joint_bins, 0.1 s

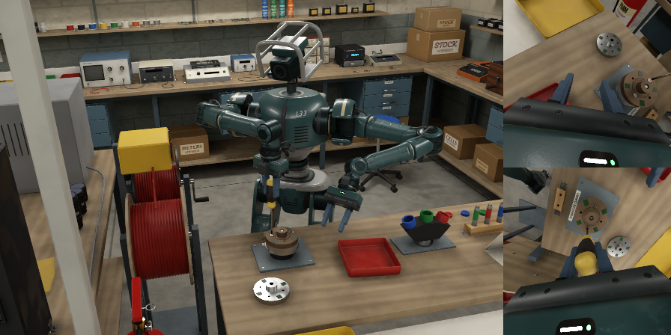R joints 108 1 -97 67 -71 91 90, 489 49 254, 0 0 -100, 41 91 0, 29. L joints 88 74 -98 127 -129 48 48, 487 250 159, 67 -23 -71, -32 -95 0, 50. Torso joints 459. Base. Camera 1789 441 962, -86 -30 -42, -32 95 -3

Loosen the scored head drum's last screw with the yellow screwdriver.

129 128 125 129 130 126 155 0 128 128 128 128 128 128 128 116 128 128 128 128
